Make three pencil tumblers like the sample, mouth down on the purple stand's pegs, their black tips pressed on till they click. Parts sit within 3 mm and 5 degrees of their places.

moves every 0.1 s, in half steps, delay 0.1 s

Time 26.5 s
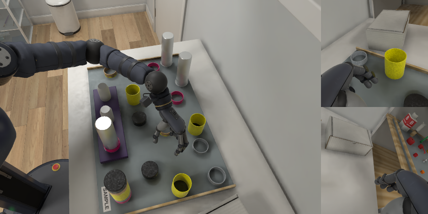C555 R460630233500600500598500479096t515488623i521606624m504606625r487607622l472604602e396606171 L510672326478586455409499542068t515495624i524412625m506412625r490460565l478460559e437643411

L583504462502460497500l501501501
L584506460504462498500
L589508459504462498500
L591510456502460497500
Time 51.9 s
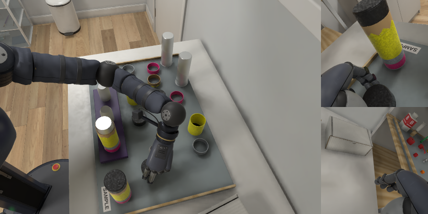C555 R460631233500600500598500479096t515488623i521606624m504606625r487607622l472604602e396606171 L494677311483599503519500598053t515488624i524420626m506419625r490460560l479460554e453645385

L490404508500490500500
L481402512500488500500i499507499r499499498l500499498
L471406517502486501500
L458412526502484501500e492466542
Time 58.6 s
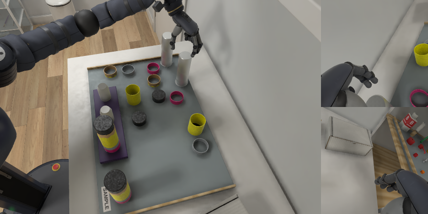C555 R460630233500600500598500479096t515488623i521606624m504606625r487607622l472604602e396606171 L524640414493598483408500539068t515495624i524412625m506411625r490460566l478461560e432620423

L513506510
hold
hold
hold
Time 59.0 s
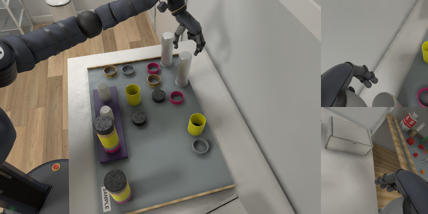C555 R460630233500600500598500479096t515488623i521606624m504606625r487607622l472604602e396606171 L526641417494598484407500537068t515495624i524412625m506411625r490460566l478461560e435620421

L500510500
L500524500
L500538500
L500546500t500495500i500504500m500504500
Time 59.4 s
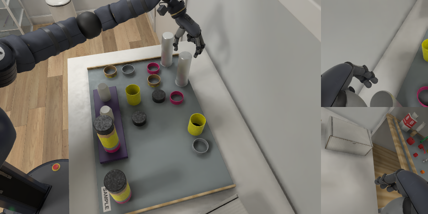C555 R460630233500600500598500479096t515488623i521606624m504606625r487607622l472604602e396606171 L526645417494599484407500537068t515495624i524412625m506411625r490460566l478461560e435621421

L500540500t500487500i500512500m500512500
L500528500t499487500i500512500m500512500
Lt500497500i500501500m500501500l501500499
Lt500494499i500502499m500501499r500500498l501500498
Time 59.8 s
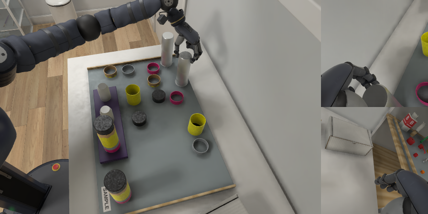C555 R460630233500600500598500479096t515488623i521606624m504606625r487607622l472604602e396606171 L526652417494599484407500537049t515486624i524421626m506421625r490460566l478461560e433624422

L500502500t501488499i499505500m500504499r500500497l501500497
Lt501487499i499507500m500506499
Lt501486498i499508499m500508499r500500497l500500497
Lt500486498i500509499r500500497
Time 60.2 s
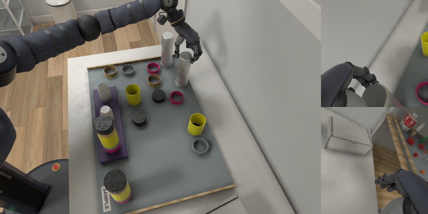C555 R460630233500600500598500479096t515488623i521606624m504606625r487607622l472604602e396606171 L526653417494599484407500537047t515483624i524421626m506421625r490460563l479461557e433624422

L499498497r500500497l500500498
L498486496500502500500i499508499r500500497l500499498
L492472495500504500500
L469454478500512500500t501485498r500499497l500499498
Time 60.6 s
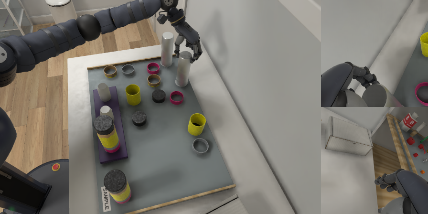C555 R460631233500600500598500479096t515488623i521606624m504606625r487607622l472604602e396606171 L526651416493599484408500538047t515484624i524422625m506421625r491460560l479460554e433624422

L445442459500520500500e461480528
L428444446500526500500
L419452440497532501500r499499499l500499499
L416456438497534501500
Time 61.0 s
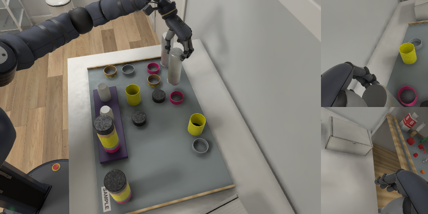C555 R460630233500600500598500479096t515488623i521606624m504606625r487607622l472604602e396606171 L513640407491599486415500553047t515484624i524422625m506421625r491459557l479459552e426620427

L417460437499536502500
L415462436499538502500r500499499l500500499
L414464434499538502500
L412468433499538502500
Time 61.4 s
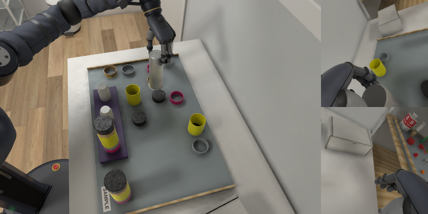C555 R460630233500600500598500479096t515488623i521606624m504606625r487607622l472604602e396606171 L495631393488599489433500574047t515484624i524422625m506421625r490458556l478458551e417615433

L412470433497540501500
L412474433497538501500
L412476433500536500500
L412478433500536500500
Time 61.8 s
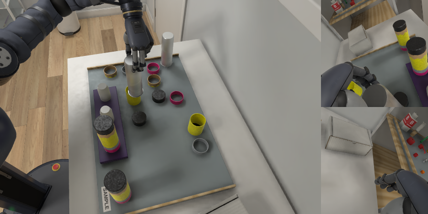C555 R460630233500600500598500479096t515488623i521606624m504606625r487607622l472604602e396606171 L475626379485599493457500590047t515484624i524422625m506421625r490458556l478459551e409608436

L412482433497534501500
L415492436497528501500
L423502442499524502500t502485497r500499500
L447510460499518502500
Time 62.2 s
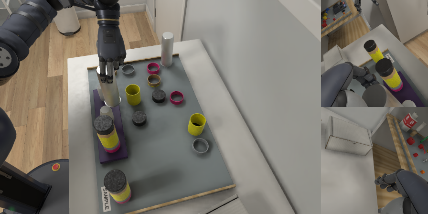C555 R460630233500600500598500479096t515488623i521606624m504606625r487607622l472604602e396606171 L456623365484599497479500598047t515484624i524422625m506421625r490458556l478459551e405603437

L473516479497510501500
L491512492
L498504496
hold
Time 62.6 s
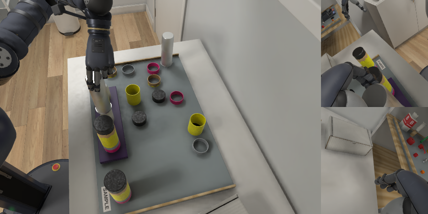C555 R460630233500600500598500479096t515488623i521606624m504606625r487607622l472604602e396606171 L450626361483599497486500599047t515484624i524421625m506421625r490457556l478459551e402601437

L500498500
L500500500
L502510501
L502524501501500498500
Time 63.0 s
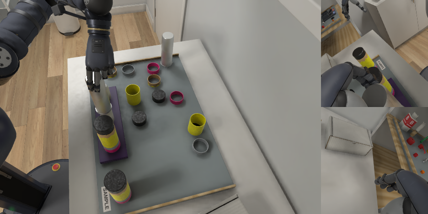C555 R460630233500600500598500479096t515488623i521606624m504606625r487607622l472604602e396606171 L451626360483599497486501599047t515484624i524421625m506421625r490457556l478459551e402601437

L499542502e483484501
L499556502
L500566500
L500570500
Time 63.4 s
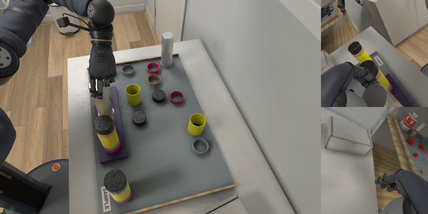C555 R460630233500600500598500479096t515488623i521606624m504606625r487607622l472604602e396606171 L451637361484599497486500599047t515484624i524421625m506421625r490457556l478459551e399598437

L500554500
L500534500
L500516500
hold
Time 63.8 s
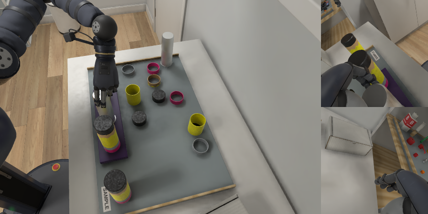C555 R460630233500600500598500479096t515488623i521606624m504606625r487607622l472604602e396606171 L451648361484599497486500599047t515484624i524422625m506421625r490457556l478459551e398597437

hold
L500500500
Lt501489499i499506500m500505499
L500502500t500496500i500502500m500502500
Lt500501500i500499500m500499500
Lt500502500i500498500m500498500
L500498500t500503500i500497500m500496500
L500486500t500504500i500496500m500496500
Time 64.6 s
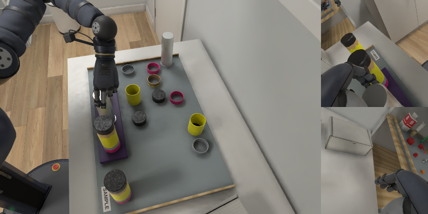C555 R460630233500600500598500479096t515488623i521606624m504606625r487607622l472604602e396606171 L451648361484599497486500599051t516486624i524420626m506420625r490457556l478459551e398596437

L504474500500498500500t500508500i500492500m500493500r500502503l500501504
L522464509499492502500i500494500m500494500r500501503l500501503
L546464521499488502500r500502506l501502506
L572482533500484504500r500500504l500500503
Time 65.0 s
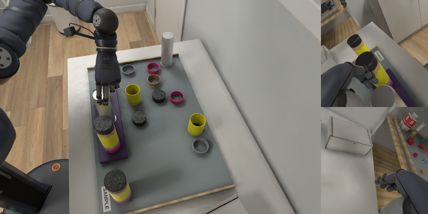C555 R460630233500600500598500479096t515488623i521606624m504606625r487607622l472604602e396606171 L454641362483599496482500598066t515494624i524412626m506412625r490458559l478460554e399597437

L586502539499480506500r500500504l500500503
L592520541499478506500r500500502
L590530542499476506500r500500502l501500502
L588536541499474506500
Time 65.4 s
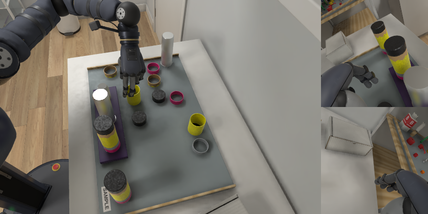C555 R460630233500600500598500479096t515488623i521606624m504606625r487607622l472604602e396606171 L473643370480598492467501594068t515495624i524412626m506412625r490459564l478460558e408608436

L586540539500474504500r500501501
L584546538500474504500r500501501l500501501
L584548538497474505500r500501501
L582550539497474505500
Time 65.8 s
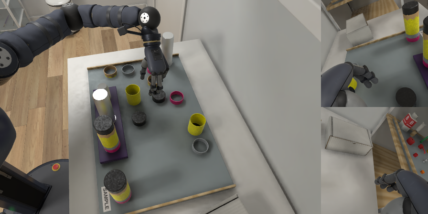C555 R460630233500600500598500479096t515488623i521606624m504606625r487607622l472604602e396606171 L492652379477596486448500586068t515495624i524412626m506412625r490460565l479461559e418620431

L580554538498476503500
L578558537498478503500
L575560535498478503500
L568562531499480502500
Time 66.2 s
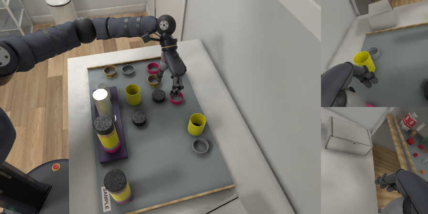C555 R460630233500600500598500479096t515488623i521606624m504606625r487607622l472604602e396606171 L509664387476595478434500575068t515495624i524412626m506412625r490460566l478461560e428629424

L555560525500484500500
L534546517500488500500
L516530508
L507516504501498498500
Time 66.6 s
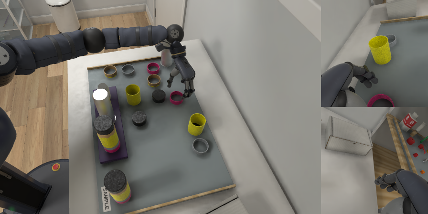C555 R460631233500600500598500479096t515488623i521606624m504606625r487607622l472604602e396606171 L519675391476594474426500567068t515495624i524412626m506412625r490460566l478461560e436633416

hold
hold
hold
L500508500
L498518499
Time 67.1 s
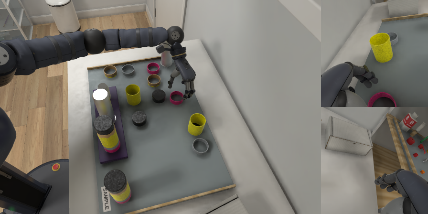C555 R460630233500600500598500479096t515488623i521606624m504606625r487607622l472604602e396606171 L520677392477594475426500567068t515495624i524412626m506412625r490460566l478461560e437634415

L498532499
L500540500t500495500i500503500m500504500
L500534500t500494500i500510500m500505500
L500522500m500505500
